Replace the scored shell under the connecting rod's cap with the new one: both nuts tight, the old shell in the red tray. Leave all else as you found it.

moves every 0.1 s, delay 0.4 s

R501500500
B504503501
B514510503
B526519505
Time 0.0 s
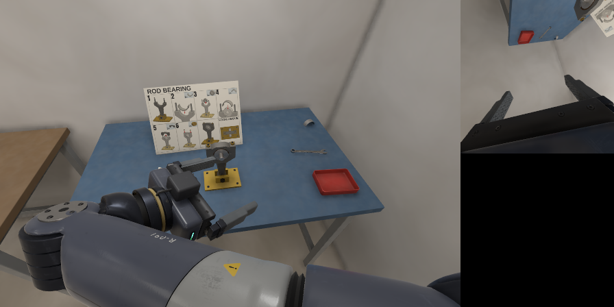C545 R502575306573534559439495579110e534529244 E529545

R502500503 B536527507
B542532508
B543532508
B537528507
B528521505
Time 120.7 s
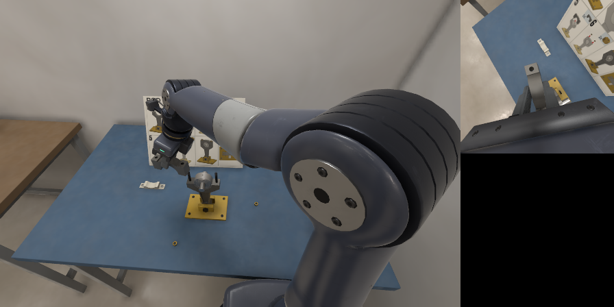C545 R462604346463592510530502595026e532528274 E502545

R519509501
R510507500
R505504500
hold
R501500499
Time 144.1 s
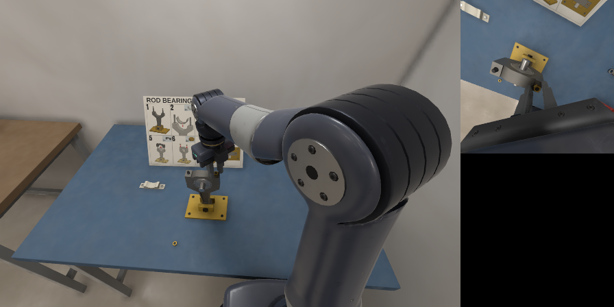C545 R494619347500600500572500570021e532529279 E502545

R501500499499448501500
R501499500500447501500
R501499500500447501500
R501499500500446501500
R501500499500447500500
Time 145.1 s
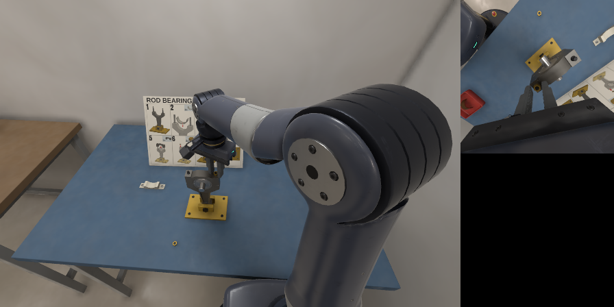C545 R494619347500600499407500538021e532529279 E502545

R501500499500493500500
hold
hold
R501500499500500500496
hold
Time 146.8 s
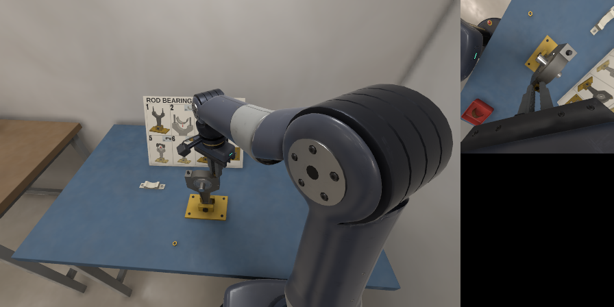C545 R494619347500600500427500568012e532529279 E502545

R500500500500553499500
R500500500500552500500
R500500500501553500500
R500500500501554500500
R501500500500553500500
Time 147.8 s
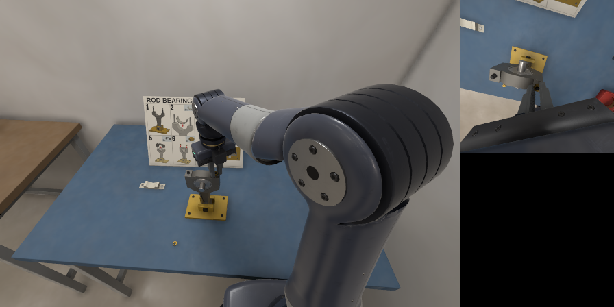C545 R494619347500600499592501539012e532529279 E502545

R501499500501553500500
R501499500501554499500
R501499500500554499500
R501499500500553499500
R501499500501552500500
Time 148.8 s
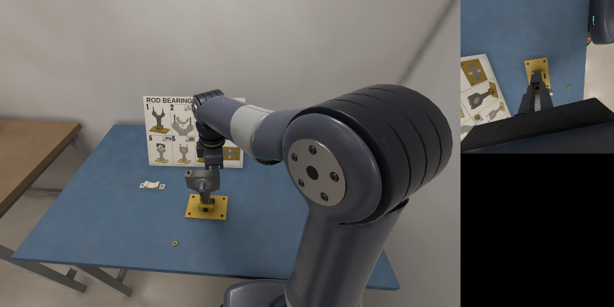C545 R494619347500600500500500400012e532529279 E502545

R500500499500497500500
R501500499500486501500
R501500499500473501500
R501499499500460500500
R501499500500451500500
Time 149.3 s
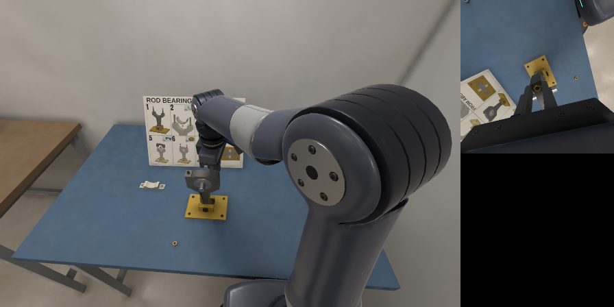C545 R494619347500600500479500402021e532529279 E502545

R501499500499448501500
R501500500499447501500
R501500499500447501500
R501499499500447501500
R501499499500446501500
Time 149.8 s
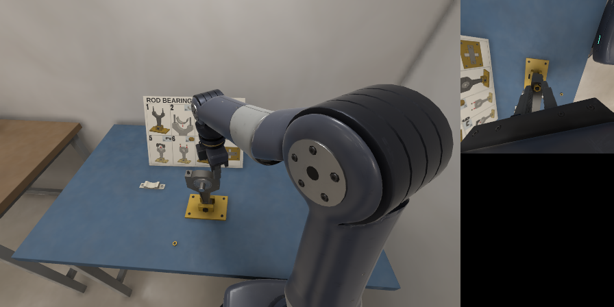C545 R494619347500600500543500410021e532529279 E502545

R501500500500446500500
R501500500500446500500
R501499500500446501500
R501499499499447501500
R501499499500447500500
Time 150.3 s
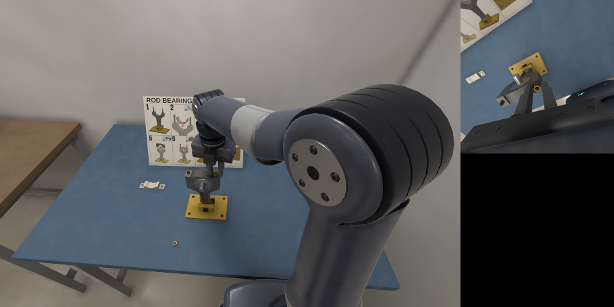C545 R494619347500600500599500487021e532529279 E502545

R501500500500446500500
R501500499500447501500
R501500499499446501500
R501499500500447501500
R501499500500447500500
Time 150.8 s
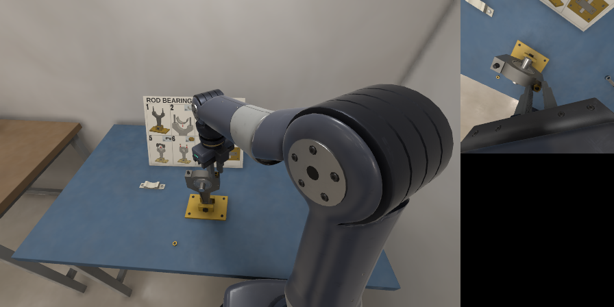C545 R494619347500600500565500576021e532529279 E502545

R501499499500448500500
R500500499500448501500
R501500500500447501500
R501499500500446501500
R501499500500447501500
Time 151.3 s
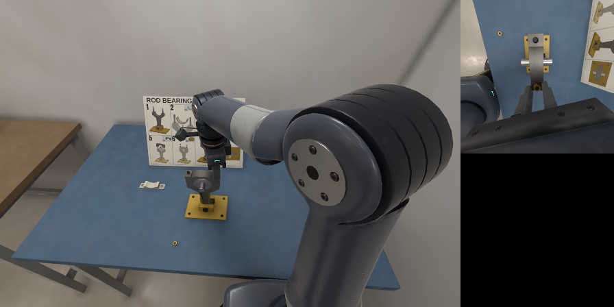C545 R494619347500600500471500596021e532529279 E502545

R501499499500447500500
R501500499500449500500
R501500499500457501500
R501500500500469501488
R501499500500483500500
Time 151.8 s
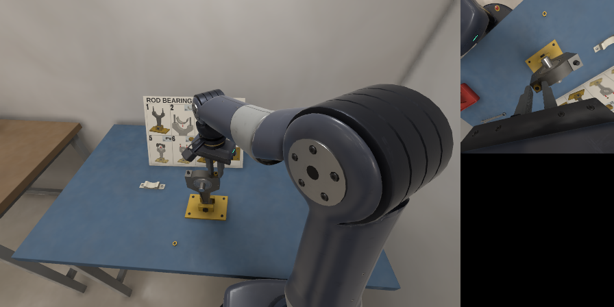C545 R494619347500600500404500529021e532529279 E502545

R501499500500493500500
hold
hold
R501499499500500500496
hold
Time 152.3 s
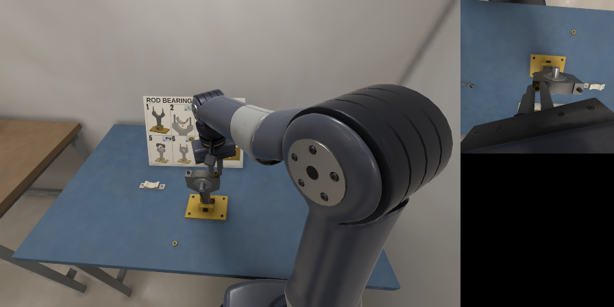C545 R494620347500600500405500470013e532529279 E502545

hold
R501499499500513500500
R501499499500528500500
R501499499500541500500
R501499499500549499500
R501499499500553499500
R501499499500553499500
R501499499500553499500
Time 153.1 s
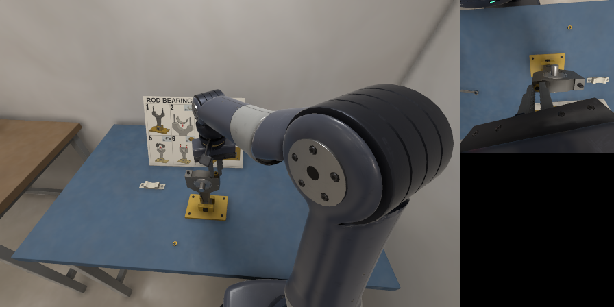C545 R494620347500600500401500489012e532529279 E502545

R501499499500554499500
R501499499500554500500
R501499500500553500500
R501499500500554499500
R501499500500554499500
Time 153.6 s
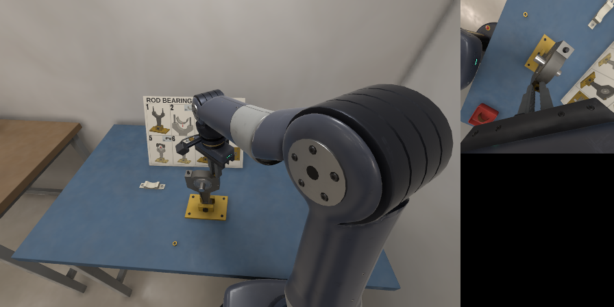C545 R494620347500600500434500575012e532529279 E502545

R501499500501553499500
R501499500501552499500
R501499500501553500500
R501499500500553500500
R501499500500554500500
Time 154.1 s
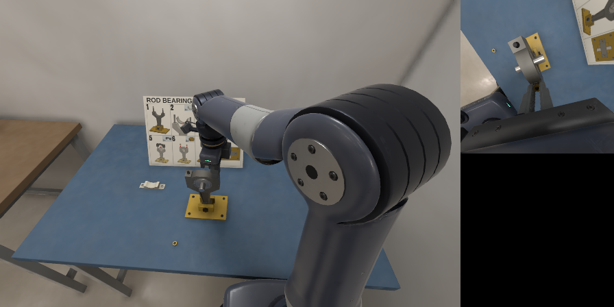C545 R494620347500600499528501596012e532529279 E502545

R501499500500554499500
R501499500501553499500
R501500500501553499500
R501499500501553500500
R501499500500553500500
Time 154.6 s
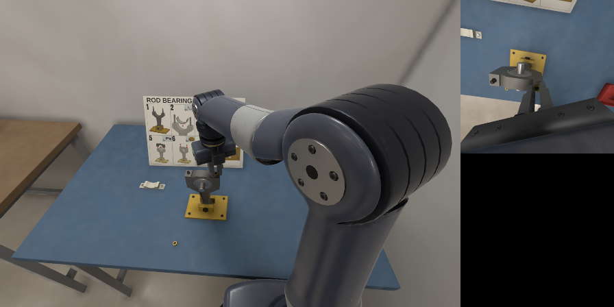C545 R494620347500600499596500529012e532529279 E502545

R501499500500554499500
R501499500500553499500
R501500500501554499500
R501500500501552499500
R501499500501542500500
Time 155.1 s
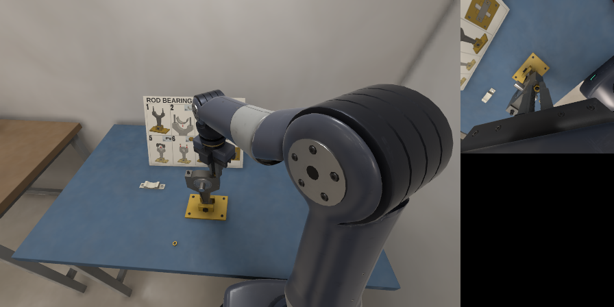C545 R494620347500600500576500435012e532529279 E502545

R501499500500530500510
R501499500500517500509
hold
R501500499
R501500499500497500500
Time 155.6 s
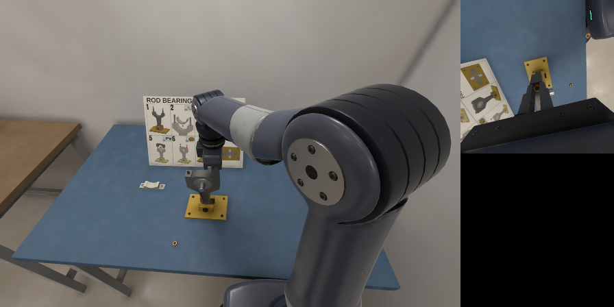C545 R494620347500600500494500400012e532529279 E502545

R501500499500486500500
R501499499500473500500
R501499499500461501500
R501499500500452501500
R501500500500448500500
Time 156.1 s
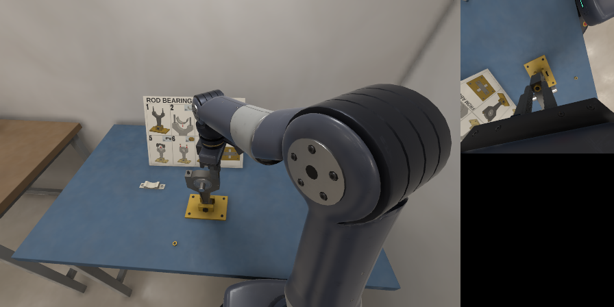C545 R494620347500600500480500402021e532529279 E502545

R501500500500447500500
R501499499499447501500
R501499499499447501500
R501500500500447501500
R501500500500446501500
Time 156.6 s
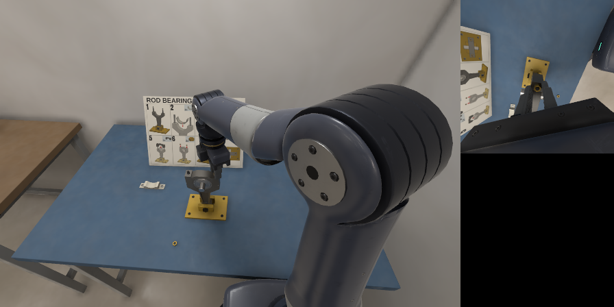C545 R494620347500600500552500415021e532529279 E502545

R501499499500447501500
R501499499500447500500
R501500499500447500500
R501500500500447501500
R501499500500447501500
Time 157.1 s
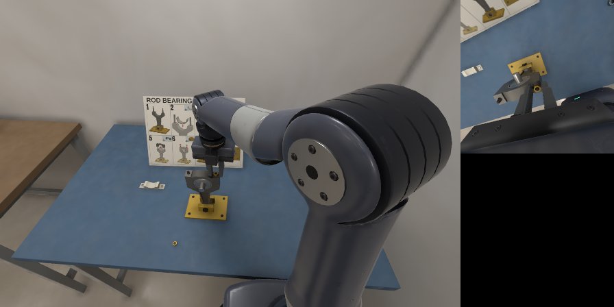C545 R494620347500600500600500498021e532529279 E502545

R501499500500446500500
R501499499500447500500
R501500499499447501500
R501500499499448501500
R501500500500447500500
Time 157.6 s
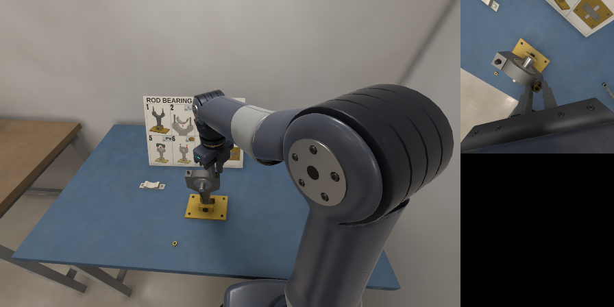C545 R494620347500600500556500583021e532529279 E502545

R501499500500447500500
R500499500500446501500
R501499499500446501500
R501499499500447501500
R501500499500447501500
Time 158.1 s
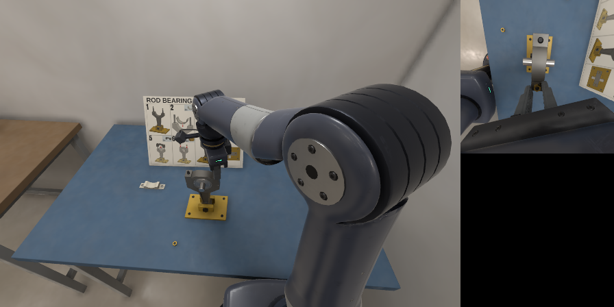C545 R494620347500600500462500593021e532529279 E502545

R501500500500449501500
R501499500500458500500
R501499500500469500485
R501500499500483500500
R501500499500493501500
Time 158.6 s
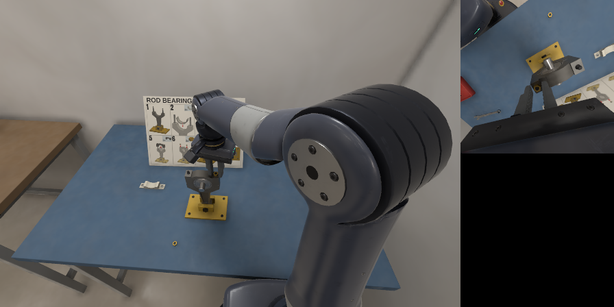C545 R494620347500600500402500518021e532529279 E502545

R501499499500498500500
hold
hold
hold
hold
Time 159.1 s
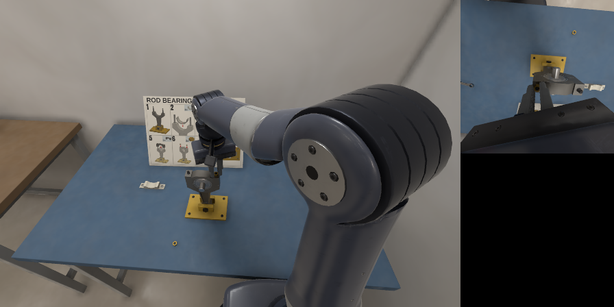C545 R494620347500600500405500470012e532529279 E502545

R501499500500512500500
R501499500500527500500
R501499500500539500500
R501499500500546500500
R501499500501550499500
R501499500501550499500
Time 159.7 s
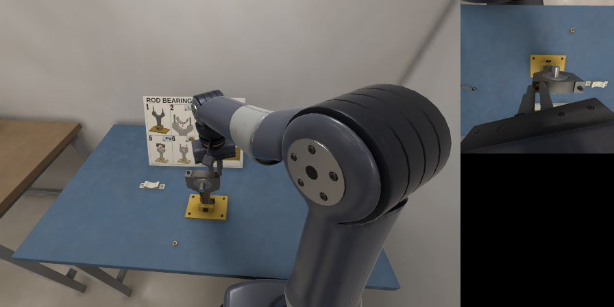C545 R494620347500600500402500482012e532529279 E502545

R501499500500550499500
R501499500500550500500
R501499500500551499500
R501499500500550499500
R501499500500550499500
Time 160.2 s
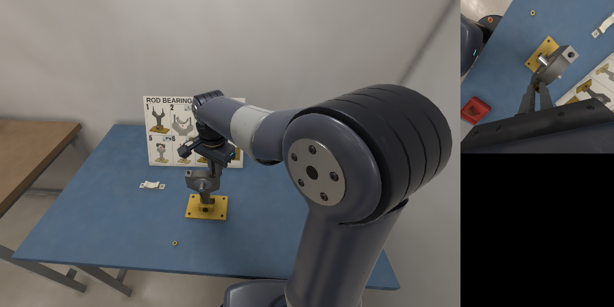C545 R494620347500600500423500564012e532529279 E502545

R501499500501551499500
R501499500501551499500
R501499500500551500500
R501499500500551500500
R501499500500551500500
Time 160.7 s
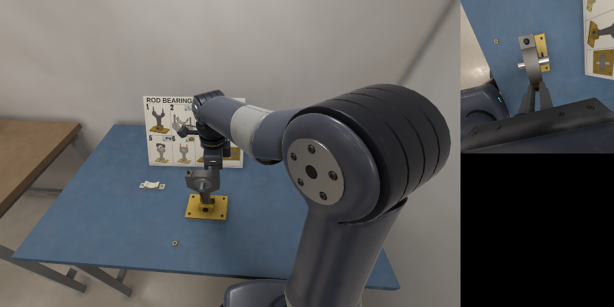C545 R494620347500600499507501600012e532529279 E502545

R501499500500550499500
R501499500501551499500
R501499500501550499500
R501499500501550500500
R501499500500548500500
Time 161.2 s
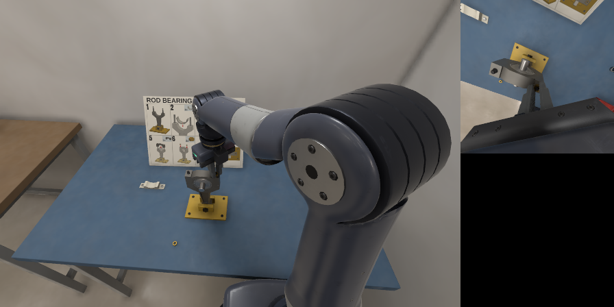C545 R494620347500600499586501552012e532529279 E502545

R501499500500544499500
R501499500500539499500
R501499500501535499500
R501499500501530500500
R501499500501526500500
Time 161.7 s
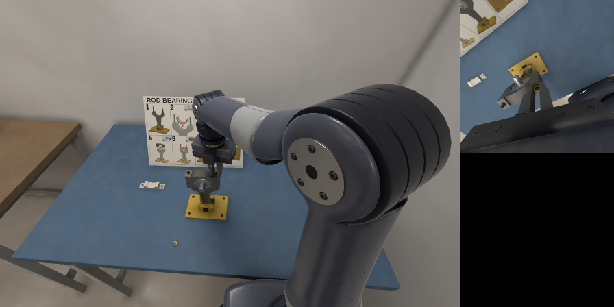C545 R494620347500600499593500464012e532529279 E502545

R501499500500522500500
R501499500500519500500
R501499500500515500500
R501499500500511500500
hold
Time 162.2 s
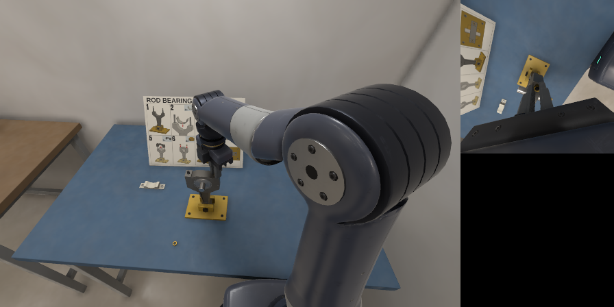C545 R494620347500600500558500419012e532529279 E502545

R501499500501503500500
hold
hold
R501499500500501500510
hold
